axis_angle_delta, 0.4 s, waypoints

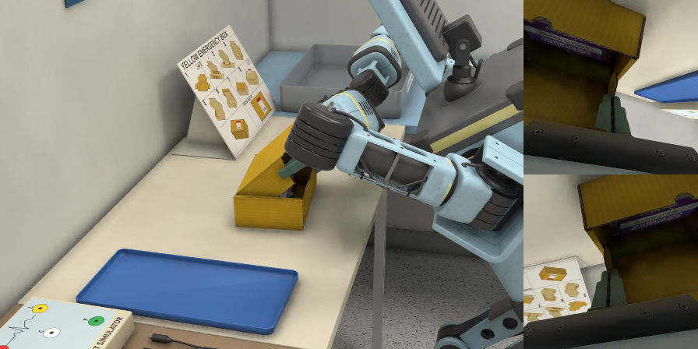R 521 -118 989, 81 10 -58, -9 100 4, 2. L 497 92 989, 80 10 -59, -16 99 -5, 3. Base. Camera 85 1540 1690, 28 -86 -42, -96 -29 -4

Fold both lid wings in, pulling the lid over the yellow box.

right position: 0.1 -0.2 -0.1; rotation: 0.49 0.87 0.08 0.8; gripper: 0.0
left position: -2.7 2.4 2.5; rotation: -0.38 0.92 0.04 15.2; gripper: 1.6
base: 0.0 0.0 0.0
